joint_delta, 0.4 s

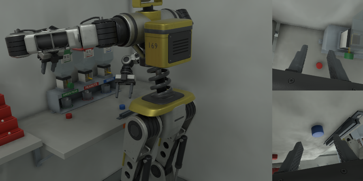R joints 54 43 -86 87 107 -66 86, 356 -114 61, -36 53 -77, -83 -56 0, 64. L joints 82 55 -86 112 59 -76 63, 508 229 254, 48 3 -88, 4 -100 0, 42. Torso joints 462. Base. Camera -812 870 610, 70 -64 -32, -69 -72 -4

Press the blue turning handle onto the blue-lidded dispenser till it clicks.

R482479494486486517496496 B500500500
